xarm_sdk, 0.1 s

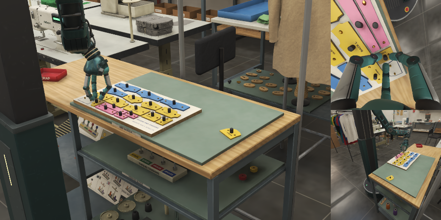R 308 325 59, -16 -3 -99, -63 77 8, 21, tips 0 -19 152, 16 9 152, -17 10 152. Base. Camera -479 -1097 725, 56 71 -42, 77 -64 -5
arm.set_servo_cartesian([308.0, 325.1, 59.1, 175.5, -7.9, -140.2])
arm.set_gripper_position(122)
arm.move_thumb(0.0, -19.1, 151.7)
arm.move_index(15.6, 9.0, 152.1)
arm.move_middle(-16.9, 9.8, 151.7)
base.move(0.0, 0.0, 0.0)

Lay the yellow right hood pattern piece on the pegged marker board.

arm.set_servo_cartesian([313.0, 311.2, 68.0, 175.5, -8.0, -140.2])
arm.set_gripper_position(136)
arm.move_thumb(0.0, -20.6, 152.6)
arm.move_index(17.5, 10.4, 153.1)
arm.move_middle(-17.2, 10.3, 152.6)
